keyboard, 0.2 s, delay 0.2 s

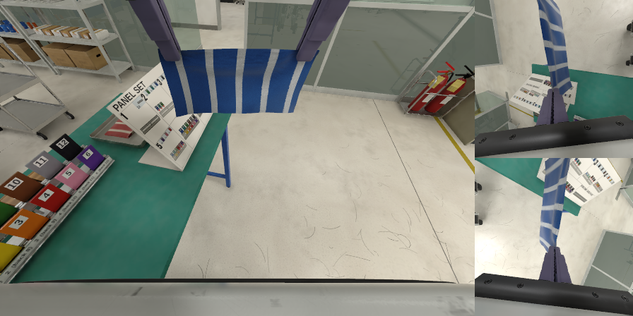R 109 103 299, -1 88 47, 0 -47 88, 2. L -106 102 300, -1 88 47, -1 47 -88, 2. Base. Head 0 52. Camera 537, 0 79 62, 100 0 0

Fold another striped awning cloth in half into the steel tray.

R> x2 L> x1 B 0 0 -3.0
